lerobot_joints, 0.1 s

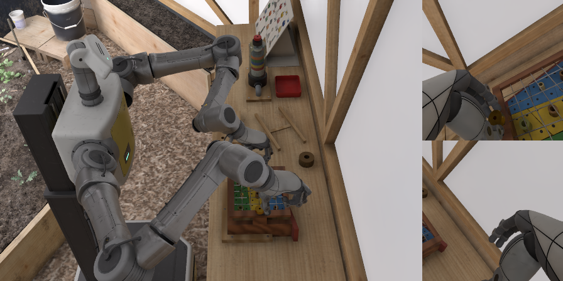R joints 65 85 -32 111 93 -80 24, 613 -384 342, 0 0 -100, 94 34 0, 66, tips 12 10 134, 25 92 135, 7 92 135, -11 43 71. L joints 91 32 -80 122 58 -100 117, 565 -49 150, 0 0 -100, -99 -17 0, 20, tips 15 -31 134, 26 -67 135, 6 -67 134, -12 -47 60. Torso joints 647. Base. Camera 517 -1117 1268, -7 73 -69, 100 3 -7
{"right_j1.pos": 64.9, "right_j2.pos": 85.3, "right_j3.pos": -31.5, "right_j4.pos": 110.8, "right_j5.pos": 92.6, "right_j6.pos": -80.3, "right_j7.pos": 24.3, "right_grip.pos": 63, "right_thumb_x.pos": 12.0, "right_thumb_y.pos": 10.1, "right_thumb_z.pos": 133.8, "right_index_x.pos": 25.2, "right_index_y.pos": 91.9, "right_index_z.pos": 135.4, "right_middle_x.pos": 6.7, "right_middle_y.pos": 91.8, "right_middle_z.pos": 135.0, "right_ring_x.pos": -10.9, "right_ring_y.pos": 43.5, "right_ring_z.pos": 71.1, "left_j1.pos": 90.9, "left_j2.pos": 31.8, "left_j3.pos": -79.9, "left_j4.pos": 122.0, "left_j5.pos": 58.0, "left_j6.pos": -99.6, "left_j7.pos": 117.1, "left_grip.pos": 19, "left_thumb_x.pos": 15.4, "left_thumb_y.pos": -31.1, "left_thumb_z.pos": 133.8, "left_index_x.pos": 26.4, "left_index_y.pos": -67.3, "left_index_z.pos": 135.4, "left_middle_x.pos": 6.4, "left_middle_y.pos": -66.9, "left_middle_z.pos": 134.2, "left_ring_x.pos": -11.5, "left_ring_y.pos": -46.6, "left_ring_z.pos": 60.2, "t1.pos": 646.6, "forward.pos": 0.0, "left.pos": 0.0, "turn_left.pos": 0.0}

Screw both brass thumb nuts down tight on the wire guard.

{"right_j1.pos": 64.9, "right_j2.pos": 85.3, "right_j3.pos": -31.5, "right_j4.pos": 110.8, "right_j5.pos": 92.6, "right_j6.pos": -80.3, "right_j7.pos": 24.3, "right_grip.pos": 63, "right_thumb_x.pos": 11.5, "right_thumb_y.pos": 9.8, "right_thumb_z.pos": 133.8, "right_index_x.pos": 25.2, "right_index_y.pos": 91.8, "right_index_z.pos": 135.4, "right_middle_x.pos": 6.7, "right_middle_y.pos": 92.0, "right_middle_z.pos": 135.0, "right_ring_x.pos": -10.9, "right_ring_y.pos": 43.6, "right_ring_z.pos": 70.8, "left_j1.pos": 90.3, "left_j2.pos": 31.6, "left_j3.pos": -80.4, "left_j4.pos": 122.0, "left_j5.pos": 57.1, "left_j6.pos": -99.4, "left_j7.pos": 117.3, "left_grip.pos": 5, "left_thumb_x.pos": 13.4, "left_thumb_y.pos": -40.3, "left_thumb_z.pos": 130.9, "left_index_x.pos": 25.5, "left_index_y.pos": -62.3, "left_index_z.pos": 134.3, "left_middle_x.pos": 6.4, "left_middle_y.pos": -64.5, "left_middle_z.pos": 133.3, "left_ring_x.pos": -11.5, "left_ring_y.pos": -46.7, "left_ring_z.pos": 60.2, "t1.pos": 646.7, "forward.pos": 0.0, "left.pos": -0.1, "turn_left.pos": 0.0}
